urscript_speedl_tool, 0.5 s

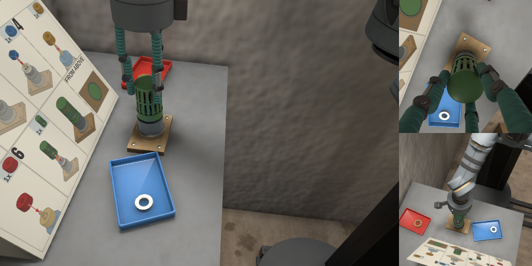R -78 353 480, 0 100 0, 41 0 91, 51. Base. Camera 485, 5 70 71, 100 -7 0

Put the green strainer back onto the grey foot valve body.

speedl(in_tool([0.000, 0.000, -0.004, 0.00, 0.00, 0.00]), a=5)
rq_move(133)
set_base([0.000, 0.000, 0.000])
